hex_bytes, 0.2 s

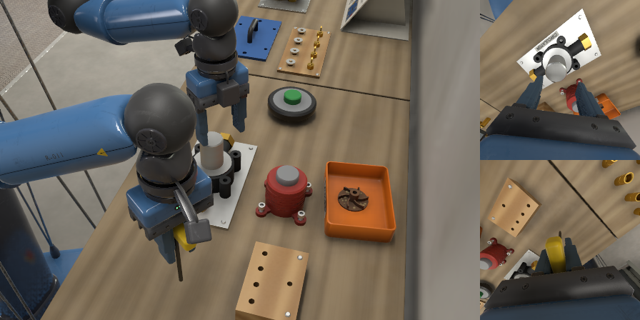R -78 552 400, 0 100 0, -79 0 -61, 22. L -26 571 668, 4 100 -6, 86 0 51, 64. Base. Camera 711, 1 70 72, 100 -2 0

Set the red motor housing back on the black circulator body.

800800800800800800FFF6B98EC85C7E87BE69B000800800800
